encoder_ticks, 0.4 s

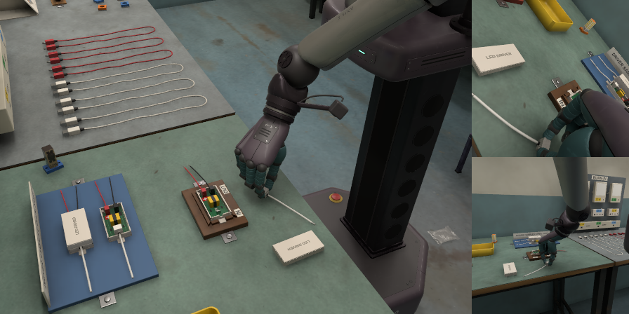R joints -74 69 -50 125 -34 -47 69, 421 212 19, 0 0 -100, 87 50 0, 3, tips 15 33 124, 16 58 126, 7 44 71, -10 41 63, -21 39 57. Torso joints 731. Base. Camera 720 787 615, -30 -72 -63, -92 39 0
1204,2831,1482,3465,1658,1512,2832,3,15,33,124,16,58,126,7,44,71,-10,41,63,-21,39,57,731,0,0,2048

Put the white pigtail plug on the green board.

1192,2727,1443,3484,1559,1573,2872,0,15,40,122,17,52,124,7,44,68,-10,41,61,-21,40,55,730,0,0,2048
